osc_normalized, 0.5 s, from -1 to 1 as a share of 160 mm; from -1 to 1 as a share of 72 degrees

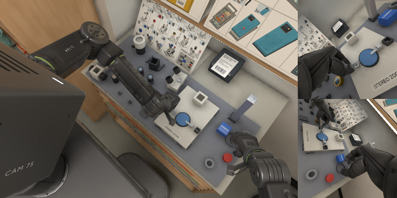R 423 -232 169, 0 0 -100, 76 65 0, 23, tips 12 22 104, 18 58 105, 3 58 105, -10 58 102, -23 60 92. L 421 37 78, -5 -1 -100, -100 -1 5, 3, tips 13 -28 105, 14 -49 106, 6 -38 53, -8 -36 47, -19 -35 43. Base. Camera 144 -141 883, 28 32 -91, 68 -73 -5

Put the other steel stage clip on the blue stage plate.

[0.000, 0.000, 0.000, 0.000, 0.000, 0.000, 0.41, 0.000, 0.000, 0.000, 0.000, 0.000, 0.000, 0.000, 0.000, 0.000, 0.000, 0.000, 0.000, 0.000, 0.000, 0.000, 0.023, -0.028, -0.053, 0.000, 0.000, 0.000, 1.00, 0.000, 0.000, 0.000, 0.000, 0.000, 0.000, 0.000, 0.000, 0.000, 0.000, 0.000, 0.000, 0.000, 0.000, 0.000, 0.000, 0.000, 0.000]
